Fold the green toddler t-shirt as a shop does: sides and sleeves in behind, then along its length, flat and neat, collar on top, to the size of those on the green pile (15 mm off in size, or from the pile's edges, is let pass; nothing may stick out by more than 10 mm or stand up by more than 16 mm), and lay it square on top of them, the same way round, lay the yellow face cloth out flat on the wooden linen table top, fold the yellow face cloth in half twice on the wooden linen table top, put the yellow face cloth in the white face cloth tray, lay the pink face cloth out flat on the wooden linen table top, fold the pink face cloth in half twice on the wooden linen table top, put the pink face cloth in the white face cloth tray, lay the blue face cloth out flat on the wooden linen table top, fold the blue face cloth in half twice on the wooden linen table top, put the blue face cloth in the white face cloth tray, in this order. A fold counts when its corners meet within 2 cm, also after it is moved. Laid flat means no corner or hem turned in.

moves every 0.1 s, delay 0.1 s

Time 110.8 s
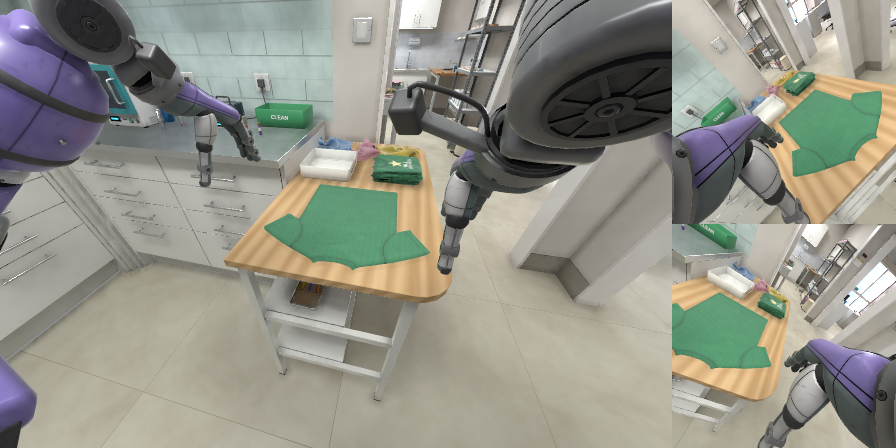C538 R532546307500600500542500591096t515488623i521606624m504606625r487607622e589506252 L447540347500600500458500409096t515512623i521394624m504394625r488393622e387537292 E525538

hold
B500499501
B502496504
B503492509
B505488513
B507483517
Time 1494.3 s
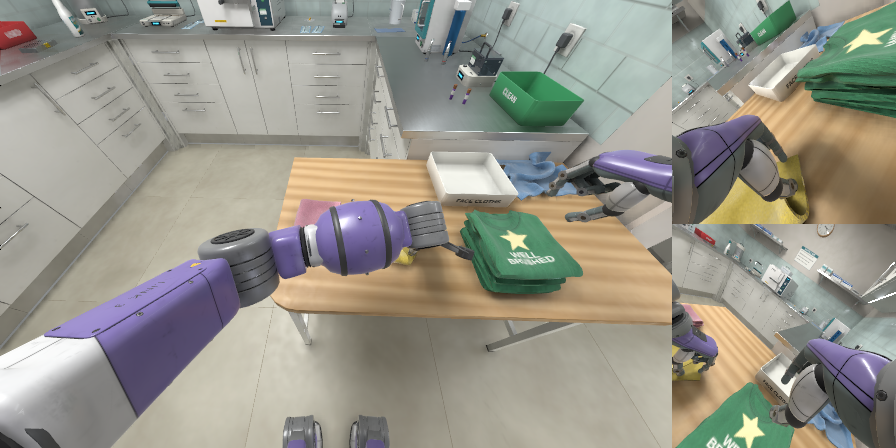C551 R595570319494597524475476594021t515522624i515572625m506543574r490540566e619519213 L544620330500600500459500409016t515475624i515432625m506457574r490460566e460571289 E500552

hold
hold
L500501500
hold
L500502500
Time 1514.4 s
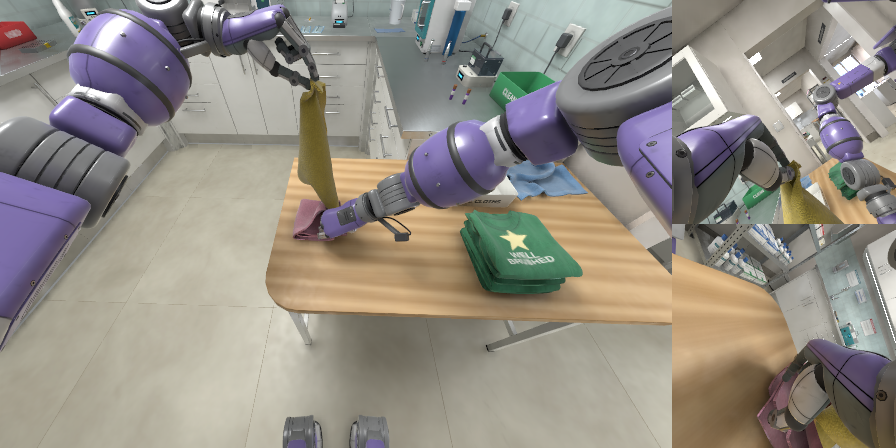C551 R493619339483588544406498467029t515516624i515577626m506543574r490540566e561519302 L482535359569572494428570507000t518459623i516443625m506455563r489457556e419539299 E500552

hold
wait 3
R500501500
R500503500
R500504501
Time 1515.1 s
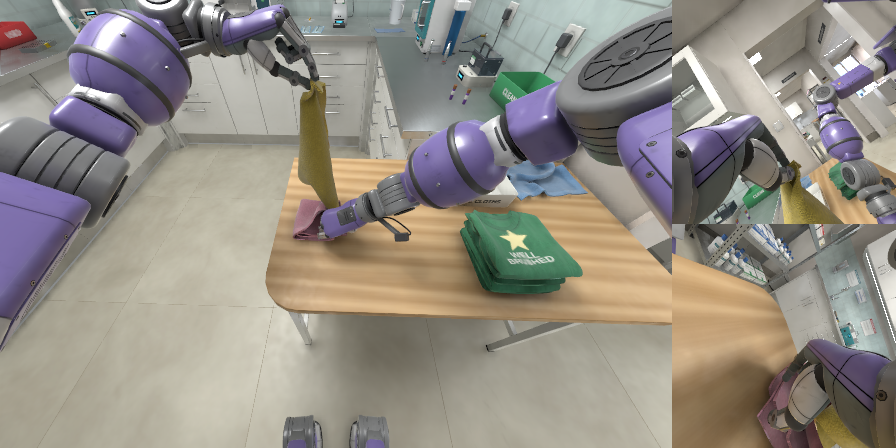C551 R493620339483588544406498467029t515516624i515577626m506543574r490540566e561519302 L482535359569572494428570507000t518459623i516443625m506455563r489457556e419539299 E500552

R500505501500500499500
R500505500i500501500
R500505499
hold
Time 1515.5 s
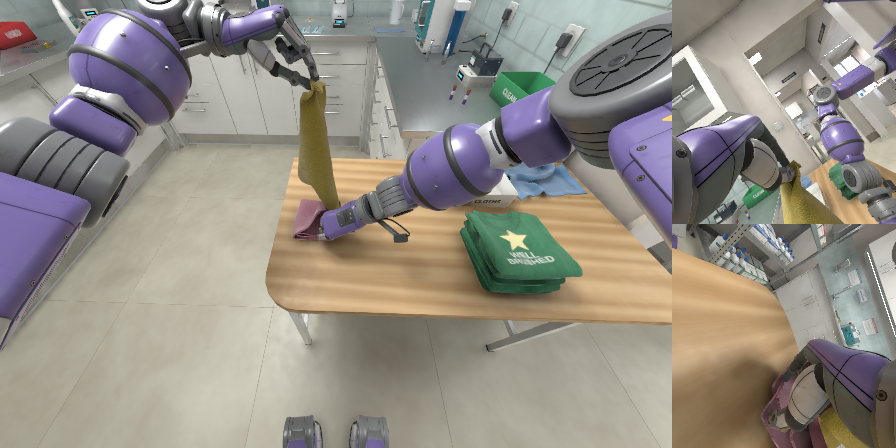C551 R493621339484588544406499467029t515516624i515578626m506543574r490540566e560520302 L482535359569572494428570507000t518459623i516443625m506455563r489457556e419539299 E500552

R500502500
hold
hold
hold
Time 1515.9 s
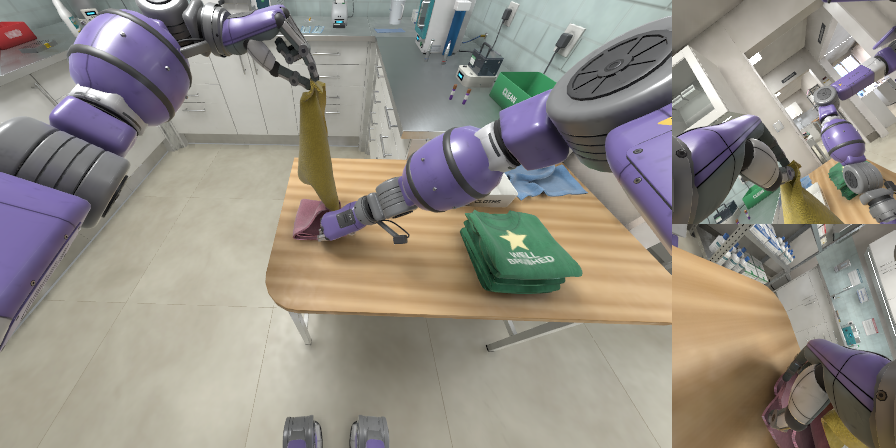C551 R493622339484588544406499467029t515516624i515578625m506543574r490540566e560521302 L482535359569572494428570507000t518459623i516443625m506455563r489457556e419539299 E500552

Ri500499500
Rt500503500i500497500
R499501500t501506500i501494500m500500497r500501498
R498501500i501494499r500500497e500501500
R498501499t501506499i501494499m500500497r500500497e501502500
R498501499t500505499i500495499m500500497r500500497e501502500
R498501499t501504500i500496500m500500497r500500497e500501500
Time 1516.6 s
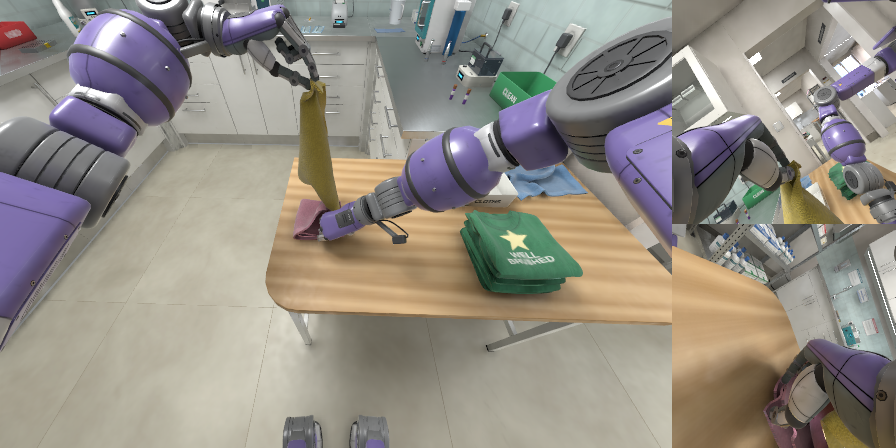C551 R492622339484588545406499467022t515521624i516572625m506543571r490540563e560521302 L482535359569572494428570507000t518459623i516443625m506455563r489457556e419539299 E500552

R498501499m500500497e497501501
R498501499t501503500i501497500r500501498e499500500
Rt501504500i501496500m500501498e500501500
R499501500i500497500
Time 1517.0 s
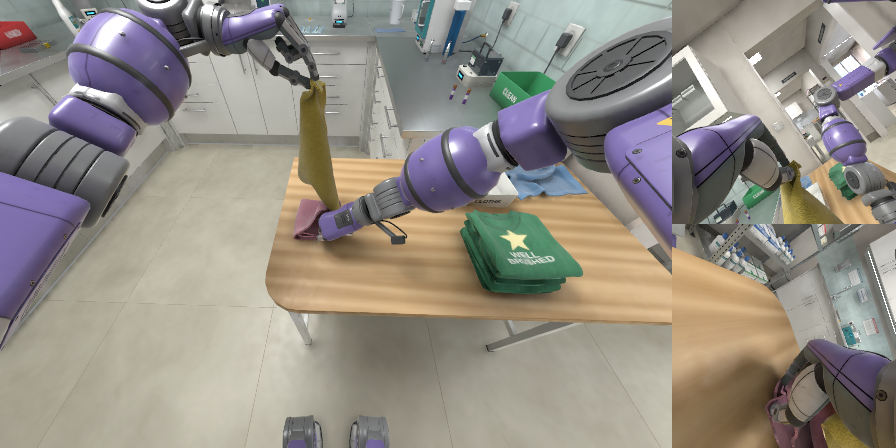C551 R491622339484588545406499467017t515524624i516569625m506543568r490541560e560521302 L482534359569572494428570507000t518459623i516443625m506455563r489457556e419539299 E500552

Rt501502500m500501500
Rm500500502r500500501
Ri500499500r500500502
Rt500499500i499500500m500499503r500499503
R500500500499498503500m500500503
